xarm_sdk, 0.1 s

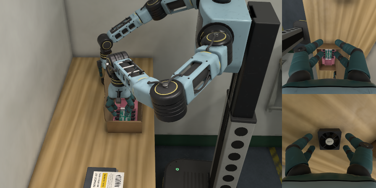R 556 -224 36, 0 0 -100, -62 78 0, 80, tips 19 -48 131, 19 48 131, -19 48 131, -19 -48 131. L 398 234 225, 0 0 -100, 99 12 0, 28, tips 19 22 131, 19 -22 131, -19 -22 131, -19 22 131. Base. Camera 207 1138 1045, 10 -77 -63, -99 -12 0
right.set_servo_cartesian([556.0, -224.0, 36.1, -179.9, -0.1, -141.7])
right.set_gripper_position(611)
right.move_thumb(18.6, -48.4, 130.9)
right.move_index(18.6, 48.0, 131.3)
right.move_middle(-18.6, 47.9, 131.4)
right.move_ring(-18.6, -48.1, 131.3)
left.set_servo_cartesian([398.3, 234.1, 225.1, 180.0, -0.1, 96.6])
left.set_gripper_position(211)
left.move_thumb(18.6, 22.0, 130.9)
left.move_index(18.6, -22.0, 131.3)
left.move_middle(-18.6, -22.2, 131.1)
left.move_ring(-18.6, 21.8, 131.2)
base.move(0.0, 0.0, 0.0)

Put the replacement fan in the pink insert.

right.set_servo_cartesian([556.5, -223.8, 24.3, -179.7, 0.0, -141.7])
right.set_gripper_position(613)
right.move_thumb(18.6, -48.4, 131.2)
right.move_index(18.6, 48.3, 131.3)
right.move_middle(-18.6, 48.2, 131.4)
right.move_ring(-18.6, -48.4, 131.3)
left.set_servo_cartesian([398.3, 233.9, 225.1, 180.0, -0.1, 96.6])
left.move_thumb(18.6, 21.6, 131.2)
left.move_index(18.6, -21.7, 131.4)
left.move_middle(-18.6, -22.5, 131.3)
left.move_ring(-18.6, 22.0, 131.5)
